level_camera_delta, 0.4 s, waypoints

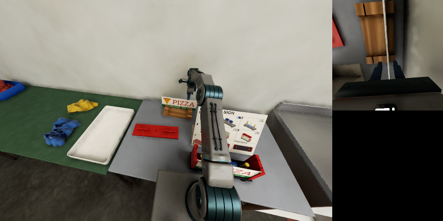R 194 618 740, -1 100 2, 17 -2 98, 30. Base. Camera 782, 0 73 69, 100 0 0

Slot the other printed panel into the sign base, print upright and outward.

R441508513499502500500 B500500500
